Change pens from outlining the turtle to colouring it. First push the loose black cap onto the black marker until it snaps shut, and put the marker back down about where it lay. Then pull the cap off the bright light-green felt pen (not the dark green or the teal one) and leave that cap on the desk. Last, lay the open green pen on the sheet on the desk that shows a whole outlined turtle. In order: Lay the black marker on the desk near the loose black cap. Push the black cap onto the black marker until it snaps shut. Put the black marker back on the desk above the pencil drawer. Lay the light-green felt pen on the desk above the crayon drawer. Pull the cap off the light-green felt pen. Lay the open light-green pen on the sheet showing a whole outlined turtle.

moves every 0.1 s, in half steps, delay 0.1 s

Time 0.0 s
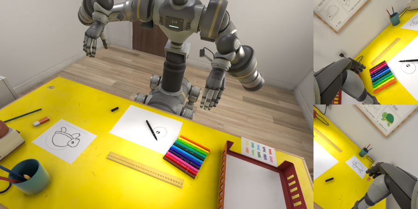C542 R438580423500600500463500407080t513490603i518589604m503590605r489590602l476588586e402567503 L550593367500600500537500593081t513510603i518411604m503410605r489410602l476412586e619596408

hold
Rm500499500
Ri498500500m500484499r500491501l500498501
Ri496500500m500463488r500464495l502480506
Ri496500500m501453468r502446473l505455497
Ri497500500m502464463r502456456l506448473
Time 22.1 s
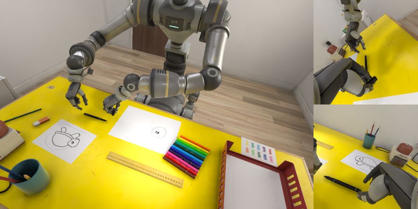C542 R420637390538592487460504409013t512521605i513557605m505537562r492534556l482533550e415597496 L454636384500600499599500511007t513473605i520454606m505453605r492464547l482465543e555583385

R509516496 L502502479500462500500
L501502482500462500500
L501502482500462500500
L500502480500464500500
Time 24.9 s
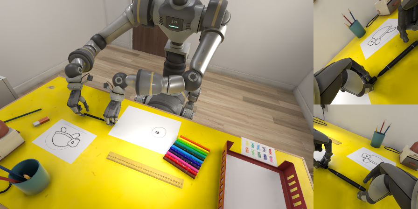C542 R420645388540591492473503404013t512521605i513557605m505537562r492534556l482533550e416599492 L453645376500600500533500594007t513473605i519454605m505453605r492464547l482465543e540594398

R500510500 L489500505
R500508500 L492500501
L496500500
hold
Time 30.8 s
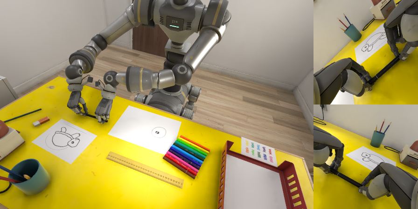C542 R419646388539591490472502404000t514531604i514546605m505538553r491536547l481535542e417599491 L443646379501600500532500595005t509472604i519455605m505454604r491464547l481465543e529590402

L477518508
L478518510
hold
hold
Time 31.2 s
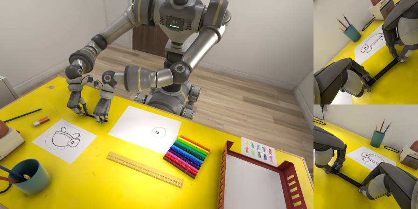C542 R419646388539591490472502404000t514531604i514546605m505538553r491536547l481535542e417599491 L442646379501600500531500595004t506472604i519456605m505455604r491464547l481465543e527590403

hold
R497506497500500500500
hold
hold
hold
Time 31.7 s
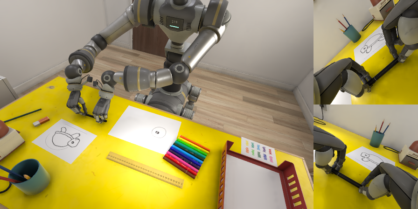C542 R419645388539592490472502404000t513531604i514545605m505538553r491536547l481535542e416599492 L441646379501600500531500595004t506472604i519456605m505455604r491464547l481465543e527590403

R497504497
Rt505535479i508468478
Rt503530482i506473481
Rt503526485i505480486l501500501
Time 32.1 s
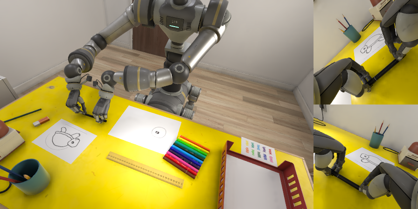C542 R418644387539591490472501404000t514533604i515539603m505538553r491536547l482535543e416598491 L441646379501600500531500595004t507472604i519455605m505455604r491464547l481465543e527590404

Rt501520489i503485491m500500501r500500501
Rt501517491i503489493 Lt510467483i497516492m499513493
Rt500504496i501502499m500498503r500498503l500500501 Lt509471487i497513494m500511495
Rt498489500i498517503m500499506r500498506l501498505 Lt509474490i498512495m499510496
Rt498484501i498522503m500499508r500499504l501497505 Lt508477491i500511495m497508496
R500508500t498484502i498518503r500500502l500499505 Lt508478492i501510496m497508497
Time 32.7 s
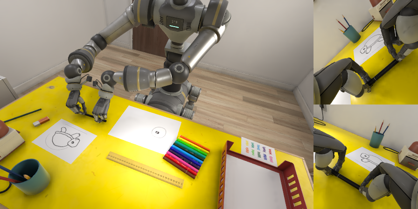C542 R418645387539591490472501404000t514530602i514548604m505536557r492534551l482534546e416599491 L440646380500600500532500595005t506473604i518455605m506454604r491464547l481465543e527590404

Rt499488502r500500502l500500503 Lt508479493i499509496m499508496
Rt499495501l500500501 Lt508480494i498508497m500508497
Rt500501501i499500500l500500501 Lt508481494
R502508499502500499500t500504500r500500502 L500518504t509482494m500508496
